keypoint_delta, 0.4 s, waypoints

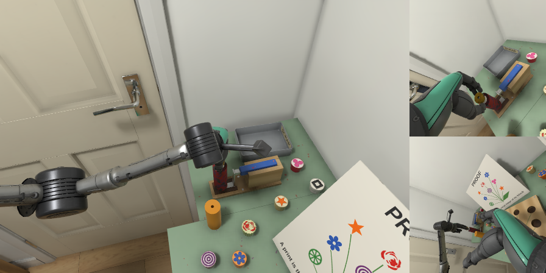R -25 450 -41, -31 -10 94, 91 26 33, 96, tips 15 -12 123, 21 106 124, 4 106 125, -13 107 122, -28 104 102. L -2 540 381, 0 100 1, -11 1 -99, 26, tips 15 -26 125, 24 -67 126, 6 -68 125, -10 -43 56, -22 -42 51. Base. Camera 691, -6 76 65, 100 7 0

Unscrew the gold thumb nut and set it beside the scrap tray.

R499500500 L500501501457499515539500482t500505500i500495500m500496500r500503507l501502506 B500500500
